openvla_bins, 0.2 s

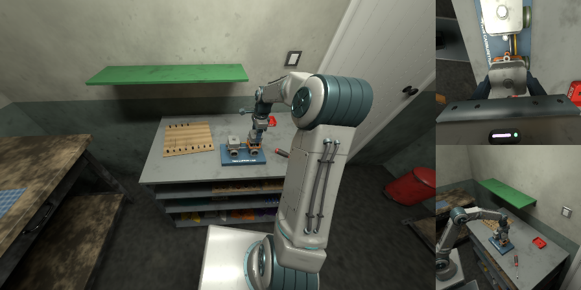R 197 -50 757, 0 69 72, -6 -72 69, 65. Camera 672, 0 -69 -72

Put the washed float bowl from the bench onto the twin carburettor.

129 136 136 128 128 128 128
